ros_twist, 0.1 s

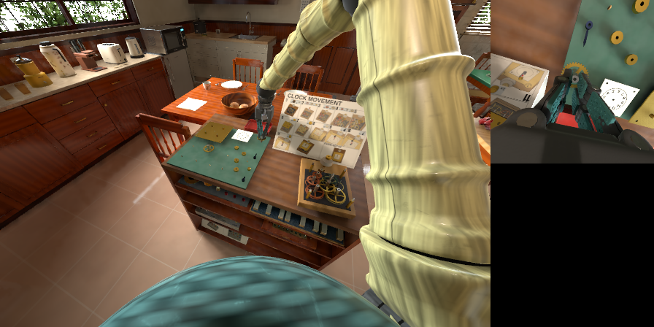R 836 -183 102, -1 0 -100, 47 88 -1, 12. Base. Camera 131 -9 607, 70 -8 -71, -11 -99 0

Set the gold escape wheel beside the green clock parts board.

twist: {linear: {x: 0.027, y: 0.024, z: -0.107}, angular: {x: 0.04, y: -0.02, z: 0.22}}
gripper: {position: 0.008}
cmd_vel: {linear: {x: 0.000, y: 0.000}, angular: {z: 0.00}}
